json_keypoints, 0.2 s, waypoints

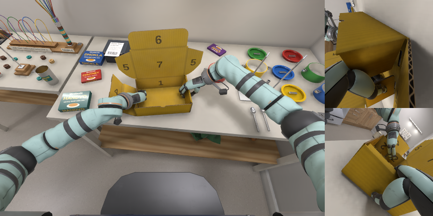R 514 -115 25, 0 14 -99, -1 99 14, 9, tips 13 34 101, 18 54 105, 4 56 105. L 519 110 32, 77 18 -61, -23 97 1, 0, tips 10 -32 104, 18 -42 105, 3 -43 105. Base. Head 0 52. Camera 122 0 551, 53 0 -85, 0 -100 0
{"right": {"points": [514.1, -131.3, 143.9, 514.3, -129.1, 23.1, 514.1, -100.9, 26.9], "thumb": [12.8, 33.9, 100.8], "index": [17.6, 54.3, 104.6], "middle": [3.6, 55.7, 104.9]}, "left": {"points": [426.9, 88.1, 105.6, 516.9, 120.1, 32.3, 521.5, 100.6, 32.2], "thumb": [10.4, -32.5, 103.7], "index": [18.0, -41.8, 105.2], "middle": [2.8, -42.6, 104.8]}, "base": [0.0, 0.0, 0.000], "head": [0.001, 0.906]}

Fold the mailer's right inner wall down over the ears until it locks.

{"right": {"points": [514.3, -143.5, 141.8, 514.4, -127.4, 22.4, 514.2, -107.8, 26.8], "thumb": [15.7, 53.1, 91.4], "index": [16.9, 36.1, 97.0], "middle": [4.2, 45.9, 100.2]}, "left": {"points": [427.0, 87.6, 103.6, 517.1, 119.8, 30.5, 521.7, 100.3, 30.3], "thumb": [15.5, -62.2, 87.8], "index": [14.9, -22.3, 94.4], "middle": [4.1, -33.7, 99.9]}, "base": [0.0, -0.1, 0.000]}
